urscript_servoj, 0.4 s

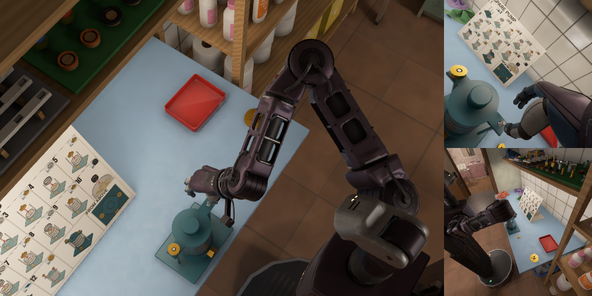R joints 114 25 -113 135 59 -73 107, 406 -2 200, 0 0 -100, 98 17 0, 36, tips 13 16 104, 20 64 105, 6 64 105, -9 34 56, -18 33 49. Torso joints 680. Base. Camera 160 277 1305, 23 -33 -91, -81 -59 1
servoj([1.9925, 0.4398, -1.9753, 2.3479, 1.0303, -1.2806, 1.8662])
rq_move(143)
set_thumb([0.013, 0.016, 0.104])
set_index([0.020, 0.064, 0.105])
set_middle([0.006, 0.064, 0.105])
set_ring([-0.009, 0.034, 0.056])
set_little([-0.018, 0.033, 0.049])
set_torso([0.680])
set_base([0.000, 0.000, 0.0000])

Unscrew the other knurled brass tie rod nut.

servoj([2.1009, -0.0242, -1.9673, 2.0675, 1.3114, -1.3489, 2.2383])
rq_move(142)
set_little([-0.018, 0.033, 0.050])
